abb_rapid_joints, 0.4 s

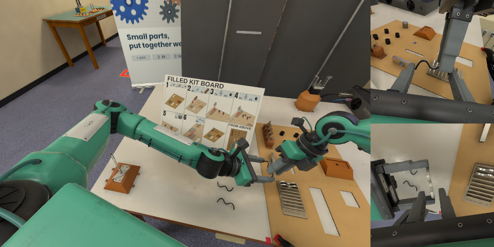R joints 108 41 -118 113 -65 58 29, 491 -117 917, -17 31 -93, 47 -80 -36, 24. L joints 68 32 -98 121 0 -34 -109, 498 -93 897, 47 -82 -34, -87 -50 0, 62. Torso joints 592. Base. Camera 130 34 1387, 65 30 -70, 42 -91 0
T_ROB_R: MoveAbsJ [107.5,40.8,-117.9,113.0,-64.9,57.8,29.2], vmax, fine, tool0;
T_ROB_R: g_MoveTo 23.9;
T_ROB_L: MoveAbsJ [68.1,31.9,-97.9,121.5,-0.2,-34.1,-108.7], vmax, fine, tool0;
T_ROB_L: g_MoveTo 62.4;
Set_torso [592.1];
Set_base [0.0,0.0,0.0];

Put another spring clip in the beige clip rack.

T_ROB_R: MoveAbsJ [107.5,40.7,-117.8,112.9,-64.8,57.9,29.1], vmax, fine, tool0;
T_ROB_R: g_MoveTo 0.0;
T_ROB_L: g_MoveTo 58.5;
Set_base [-0.1,0.0,0.0];
